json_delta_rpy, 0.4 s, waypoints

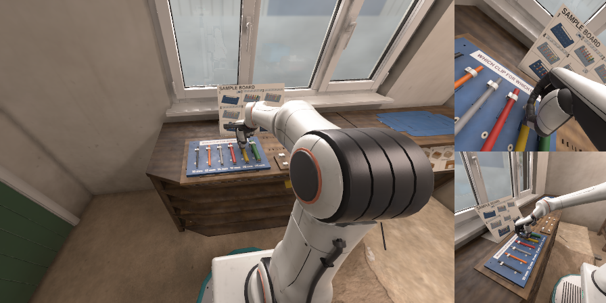R 645 -1 53, 1 0 -100, 100 0 1, 0, tips 25 56 153, 28 72 154, 9 64 90, -14 61 80, -31 59 73. Base. Head -7 42. Camera 22 146 578, 74 -9 -67, -12 -99 0

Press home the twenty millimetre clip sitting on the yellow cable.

{"arm": {"position": {"x": -1.0, "y": -24.0, "z": 24.3}, "rotation": {"roll": -0.3, "pitch": 0.7, "yaw": 0.1}, "thumb": {"thumb_x": 0.7, "thumb_y": 6.7, "thumb_z": -1.0}, "index": {"index_x": -0.2, "index_y": -5.1, "index_z": -1.3}, "middle": {"middle_x": -0.1, "middle_y": -0.1, "middle_z": 0.0}, "ring": {"ring_x": -0.1, "ring_y": 0.3, "ring_z": -0.2}, "little": {"little_x": 0.5, "little_y": 0.2, "little_z": -0.2}}, "head": {"pan": 0.0, "tilt": -0.1}}
